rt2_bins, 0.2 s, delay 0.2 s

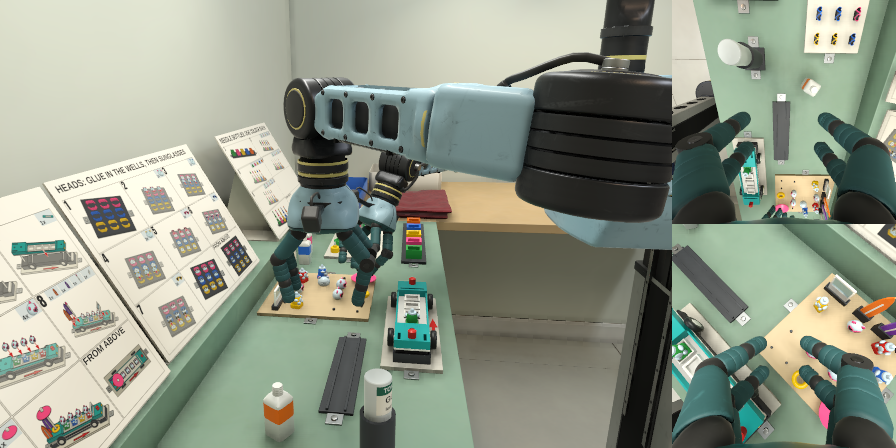R 456 -98 101, 35 38 -86, 73 -68 0, 34, tips 19 -25 131, 19 25 131, -19 25 131, -19 -25 131. L 453 258 202, 0 0 -100, 100 2 0, 69, tips 19 43 131, 19 -43 131, -19 -43 131, -19 43 131. Base. Camera 345 814 450, 16 -95 -28, -99 -16 -1

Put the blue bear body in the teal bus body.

0 144 108 128 131 124 101 178 128 128 128 128 128 128 128 128 128 128 128 128 128 128 128 128 128 128 96 128 128 128 128 128 128 128 128 128 128 128 128 128 128 128
